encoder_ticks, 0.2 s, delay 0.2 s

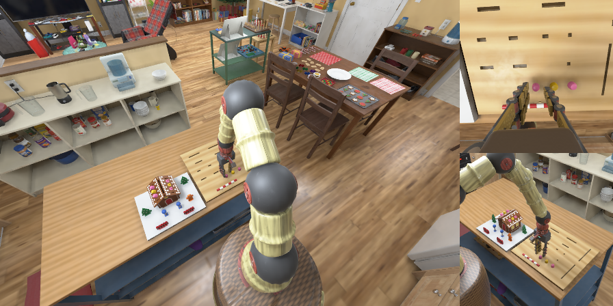R joints 20 29 29 98 1 24 -17, 528 -182 930, -1 1 -100, -7 -100 -1, 34. Torso joints 364. Base. Camera 41 143 1850, 50 -36 -78, -58 -81 0
2279,2381,2380,3160,2060,2322,1851,34,364,0,0,2048

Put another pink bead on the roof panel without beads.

2277,2385,2384,3159,2053,2313,1858,34,364,0,0,2048
